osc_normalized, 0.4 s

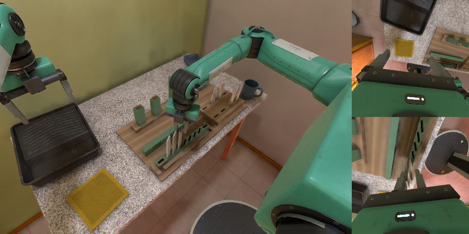R 477 3 167, 0 0 -100, -91 -42 0, 27. L 680 320 352, 0 0 -100, 0 -100 0, 110. Camera 201 340 701, 45 -50 -74, -72 -70 3

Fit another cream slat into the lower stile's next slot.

[0.083, -0.402, 0.142, -0.001, -0.001, -0.145, 0.48, 0.000, 0.000, 0.000, 0.000, 0.000, 0.000, -1.00]
